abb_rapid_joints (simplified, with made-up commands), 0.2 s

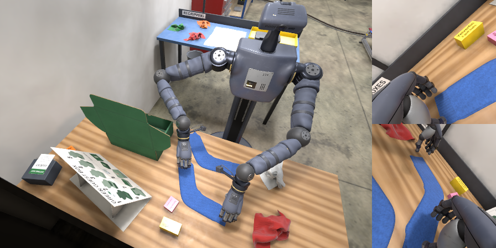R joints 53 63 -74 109 50 -46 32, 524 -257 67, 0 0 -100, 92 38 0, 50, tips 15 14 124, 21 79 125, 4 80 125, -12 80 122, -28 82 109. L joints 67 2 -75 50 37 -57 45, 707 -18 68, 0 0 -100, -99 15 0, 50, tips 15 -14 124, 21 -79 125, 4 -79 125, -12 -80 122, -28 -82 109. Torso joints 724. Base. Camera 1003 -134 962, -62 -18 -76, -30 95 2
T_ROB_R: MoveAbsJ [53.3,63.2,-74.1,108.5,50.2,-45.8,31.9], v10, fine, tool0;
T_ROB_R: g_MoveTo 50.0;
T_ROB_R: Set_thumb [14.6,14.3,124.0];
T_ROB_R: Set_index [21.0,79.1,125.2];
T_ROB_R: Set_middle [4.1,79.5,125.2];
T_ROB_R: Set_ring [-12.4,80.2,121.7];
T_ROB_R: Set_little [-27.7,81.8,109.2];
T_ROB_L: MoveAbsJ [66.6,2.3,-74.6,49.6,37.5,-56.7,45.4], v10, fine, tool0;
T_ROB_L: g_MoveTo 50.0;
T_ROB_L: Set_thumb [15.1,-14.4,124.1];
T_ROB_L: Set_index [21.0,-79.3,125.5];
T_ROB_L: Set_middle [4.1,-79.5,125.2];
T_ROB_L: Set_ring [-12.4,-80.1,121.6];
T_ROB_L: Set_little [-27.7,-81.9,109.2];
Set_torso [724.0];
Set_base [0.0,0.0,0.0];

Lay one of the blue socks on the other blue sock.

T_ROB_R: MoveAbsJ [52.7,62.9,-74.3,107.8,49.6,-45.1,31.9], v40, fine, tool0;
T_ROB_R: g_MoveTo 49.8;
T_ROB_R: Set_thumb [14.7,14.2,124.0];
T_ROB_R: Set_index [21.0,79.1,125.1];
T_ROB_R: Set_middle [4.1,79.4,124.8];
T_ROB_R: Set_ring [-12.5,80.0,121.7];
T_ROB_R: Set_little [-27.3,82.4,109.1];
T_ROB_L: MoveAbsJ [66.2,1.9,-74.6,48.5,37.2,-55.9,45.2], v40, fine, tool0;
T_ROB_L: g_MoveTo 49.8;
T_ROB_L: Set_thumb [15.2,-14.1,124.1];
T_ROB_L: Set_index [20.9,-78.9,125.6];
T_ROB_L: Set_middle [4.1,-79.9,125.4];
T_ROB_L: Set_ring [-12.4,-80.2,121.6];
T_ROB_L: Set_little [-27.3,-82.4,109.1];
